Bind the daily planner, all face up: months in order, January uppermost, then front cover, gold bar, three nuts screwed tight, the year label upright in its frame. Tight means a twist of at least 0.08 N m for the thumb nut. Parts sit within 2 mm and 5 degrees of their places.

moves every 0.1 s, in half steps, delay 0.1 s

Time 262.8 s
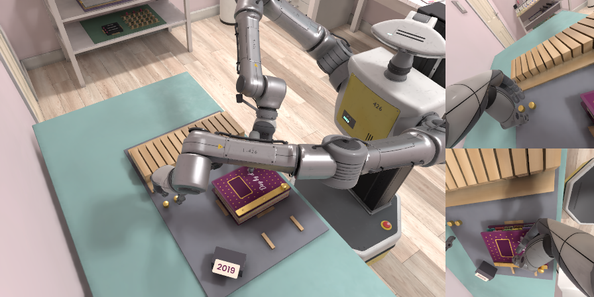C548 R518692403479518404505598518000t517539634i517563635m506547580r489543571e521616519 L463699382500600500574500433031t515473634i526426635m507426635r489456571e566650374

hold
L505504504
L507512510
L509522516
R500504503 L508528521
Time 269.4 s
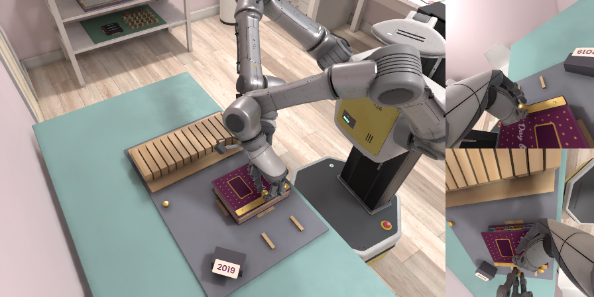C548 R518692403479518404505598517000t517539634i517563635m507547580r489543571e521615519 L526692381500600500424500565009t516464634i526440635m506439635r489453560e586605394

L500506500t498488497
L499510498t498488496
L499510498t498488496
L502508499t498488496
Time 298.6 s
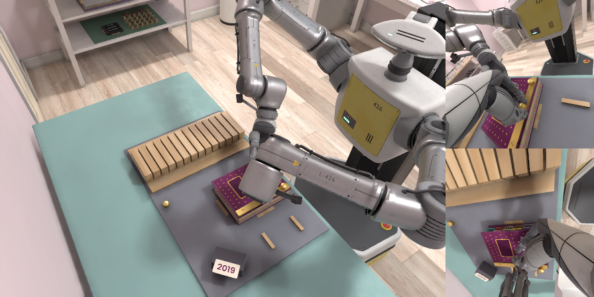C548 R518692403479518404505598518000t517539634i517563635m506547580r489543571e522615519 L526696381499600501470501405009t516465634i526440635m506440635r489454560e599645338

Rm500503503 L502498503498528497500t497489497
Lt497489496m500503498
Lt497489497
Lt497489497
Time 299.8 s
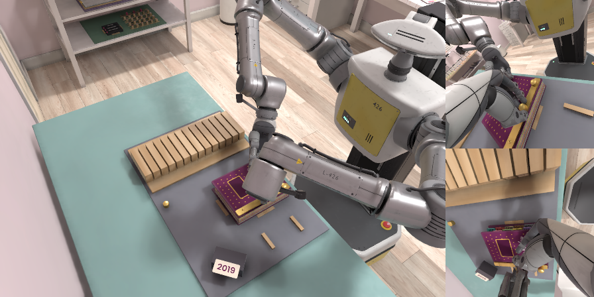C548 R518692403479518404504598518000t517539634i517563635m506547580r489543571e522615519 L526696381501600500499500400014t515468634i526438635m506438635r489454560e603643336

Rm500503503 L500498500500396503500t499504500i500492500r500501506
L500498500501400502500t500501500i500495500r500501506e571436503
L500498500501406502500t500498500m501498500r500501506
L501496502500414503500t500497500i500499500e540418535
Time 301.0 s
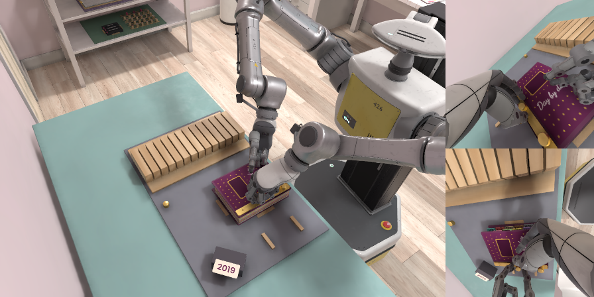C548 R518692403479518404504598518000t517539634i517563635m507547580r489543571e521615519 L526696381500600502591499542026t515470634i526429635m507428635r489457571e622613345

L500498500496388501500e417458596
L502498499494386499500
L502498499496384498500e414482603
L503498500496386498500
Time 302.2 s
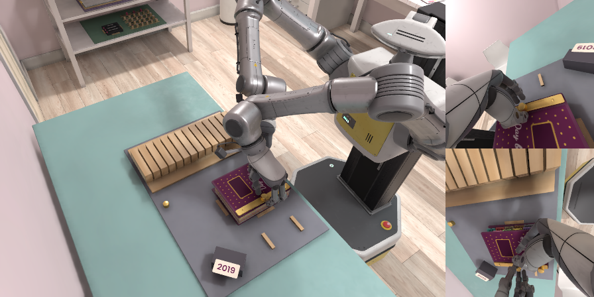C548 R518692403479518404505598518000t517539634i517563635m507547581r489543571e522615519 L526696381499600500423499564026t515470634i526429635m507428635r489457571e585609385

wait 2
Rm499503502
Lt500499500i500501500m500502500
Lt501496500i500504500m500505500
Rm500503503
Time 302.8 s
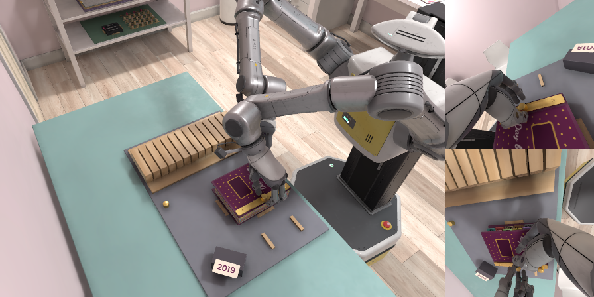C548 R518692403479518404505598517000t517539634i517563635m506547580r489543571e522615519 L526696381500600500423500564024t515470634i526429635m507429635r489457571e585609386

Lt501496500i500504500m500505500
Lt500497500i500504500m500505500
Lt500502500i500504500m500505500
Li500505500m500505500
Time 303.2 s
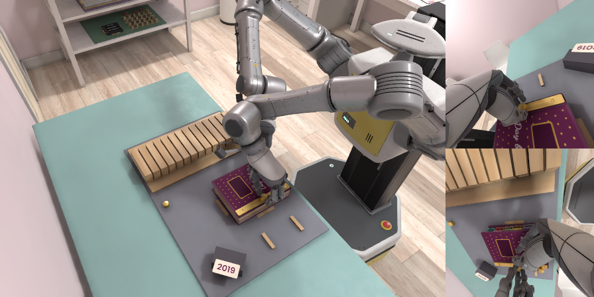C548 R518692403479518404504598517000t517539634i517563635m507547580r489543571e522615519 L526696381500600500423500564015t516466634i526435635m507436635r489457571e585609386

Li500505500m500505500
Li500505500m499500500
Li499505500m500499499
Lt500496499i499502499m500503498
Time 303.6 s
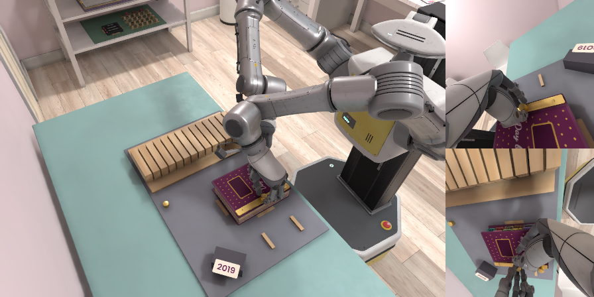C548 R518692403479518404504598518000t517539634i517563635m507547580r489543571e522616519 L526696381500600500423500564014t515468634i526439636m507438636r489457571e585609386

Lt501492498i499503498m500506498r500499498
Lt501488497i499505497m499508497r500500497
Lt500492498i499504498m499506498r500500497
L503498500500504500500t500494499i499503499m500504498r500500497
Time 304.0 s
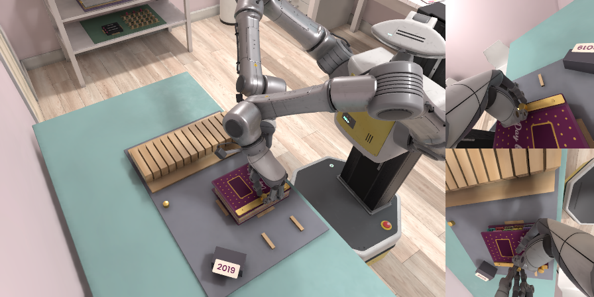C548 R518692403479518404504598518000t517539634i517563635m507547580r489543571e522616519 L526696381500600500423500564010t516466633i526440635m507440635r489456569e585609386

L503498500500524500500t500495499r500500497
L500498500500548500500t500494499r500500497
L500498500500578500500t500493499r500499497
L500498500500602500500t500492498i499504498m499505498r500499497
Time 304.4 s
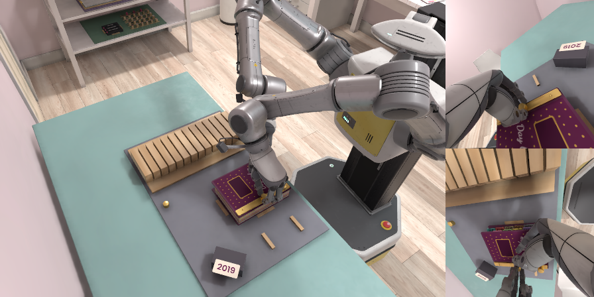C548 R518692403479518404504598518000t517539634i517563635m507547580r489543571e522616519 L526696381500600500442500581010t516466634i526439635m507440635r489456565e587607385

Rm500503504 L500498500501614502500t500491498i499505499m499506498r500499497e562474446
L500498500501614502500t500491497i499505498
L500498500501614502500t500491497r500499498
L500500500501614502500t500491497e578514403
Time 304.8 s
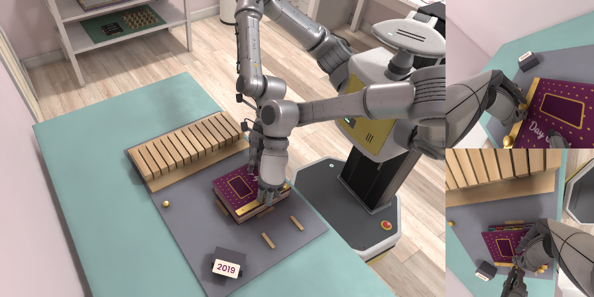C548 R518692403479518404504598517000t517539634i517563635m507547581r489543571e521615519 L526696381501600500520500598010t516465634i526440635m506440635r489455562e599602374

L501498502502614503500t500491497m500506497r500498499
Rm499503503 L502498503502614503500t500491498i499504499e581540400
L501498502503610500500t500491498
L501498502503604500500t499492497
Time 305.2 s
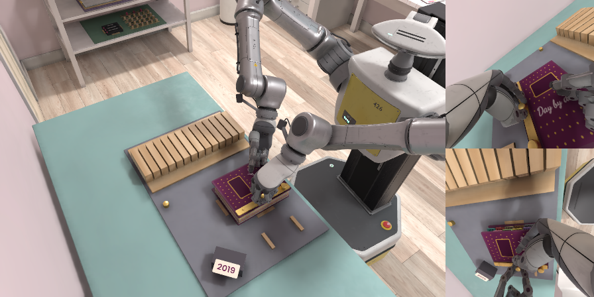C548 R518692403479518404504598518000t517539634i517563635m507547581r489543571e521615519 L526696381501600499586500551009t516465634i526439635m506440635r489453560e616607354

L501498502504596502500t499492498i499506498e547532452
Rm500503502 L501498502504588502500t499492498
L501498502501580502500t499492498e512520479
L501498502501576502500t499492498i498505498e499546464
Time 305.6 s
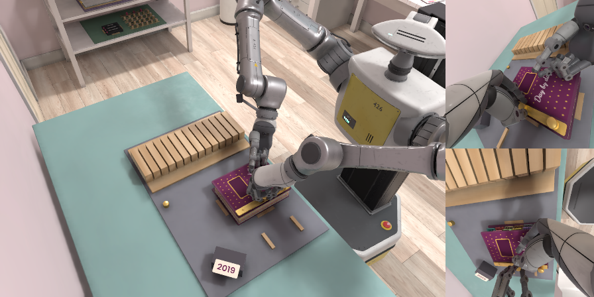C548 R518692403479518404505598518000t517539634i517563635m507547580r489543571e521615519 L526696381501600499599499484009t516465634i526440635m506440635r489453560e626613344

L501498502502576499500t499492497
L501498502502580499500t499491497
L502498503502586499500t499492497
L504498502502592499500t499491497
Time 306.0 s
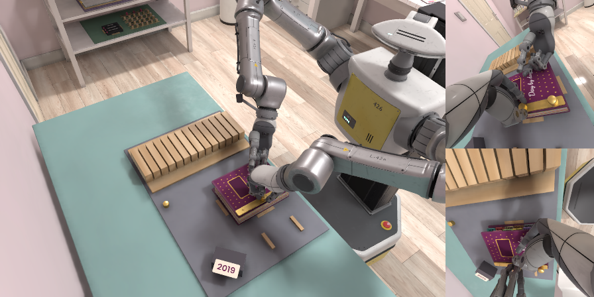C548 R518692403479518404504598518000t517539634i517563635m507547580r489543571e522615519 L526696381500600499574500433010t516465633i525439635m506440635r489453560e624625335

L504498502502600499500t499491497e425570495
L503498500502606499500t498491498
L501498502500612497500t498492498e399550530
L501498502499612498500t498491498
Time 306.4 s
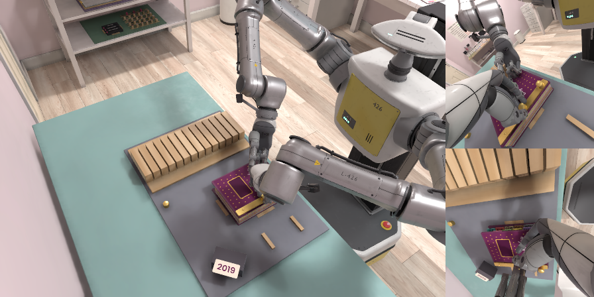C548 R518692403479518404505598518000t517539634i517563635m507547580r489543571e522615519 L526696381499600500509500400010t516466633i525440635m506440635r489453560e611640333

Rm499502503 L501498502499596498500t498491498
L503498500499574498500t498491497e431516542
L503498500496542498500t498490497i500504499
L501498502496516498500t498490497
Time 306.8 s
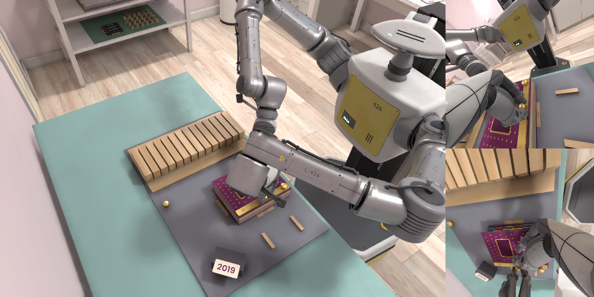C548 R518692403479518404505598518000t517539634i517563635m506547580r489543571e522615519 L526696381499600502447501415010t516466634i525440635m506441635r489453560e594646340

Lt498490497
Rm500502503 Lt498490497
Lt498492498i499502499m500504498
L503498500498494501500t499497500i500501500m500501500
Rm500503502 L503496500498488501500t500501500i500499500m500499500
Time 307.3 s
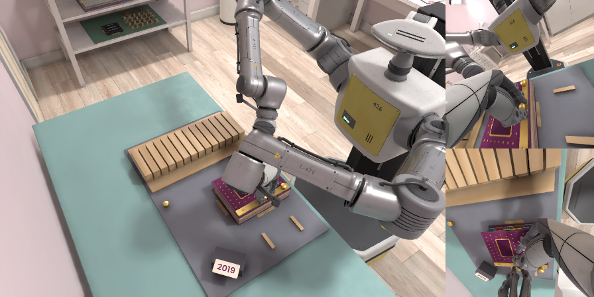C548 R518692403479518404505598518000t517539634i517563635m506547581r489543571e522615519 L526697381500600501445501417010t516466634i526440635m506441635r489453560e592646342

L500496500500470500500
L500498500500450500500i500499500
L500498500500422500500t500501500i500499500m500499500e560480467
L500498500500398500500t500503500i500497500m500497500
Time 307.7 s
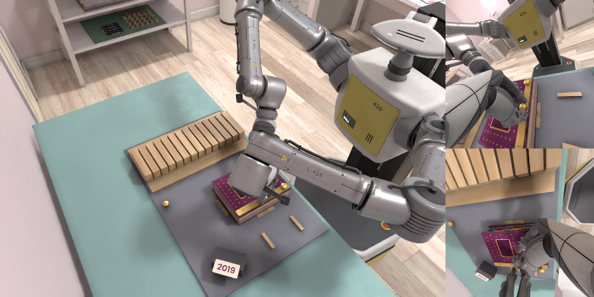C548 R518692403479518404504598518000t517539634i517563635m507547580r489543571e522615519 L526696381500600500464500407013t516468634i526439635m506439635r489453560e597645339

L500496500500390500500t499506500i500491500m500491500r500502503e594458467
L502498499501390502500t499505500i500491500m500490500r500503507
L500498500501396504500t500502500r500503507e581442494
L500498500501404504500t500499500r500501506
